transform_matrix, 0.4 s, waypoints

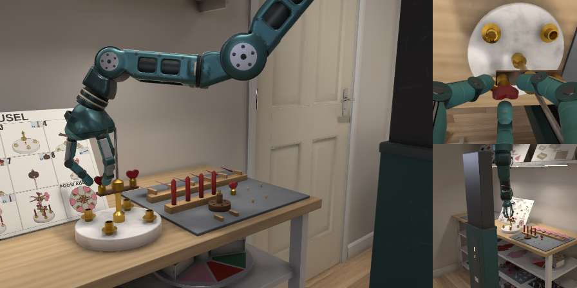R 405 392 940, -4 -12 -99, -41 -90 13, 30, tips 0 -23 152, 21 12 152, -20 11 152. Base. Camera -368 689 1162, 77 -61 -18, -62 -78 0
matrix: 0.910 -0.412 -0.044 0.405 -0.414 -0.902 -0.125 0.392 0.011 0.132 -0.991 0.940; gripper: 0.030; thumb: 0.000 -0.023 0.152; index: 0.021 0.012 0.152; middle: -0.020 0.011 0.152
base: 0.000 0.000 0.000

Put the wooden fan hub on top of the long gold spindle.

matrix: 0.910 -0.412 -0.046 0.405 -0.414 -0.901 -0.126 0.391 0.011 0.134 -0.991 0.964; index: 0.020 0.012 0.152
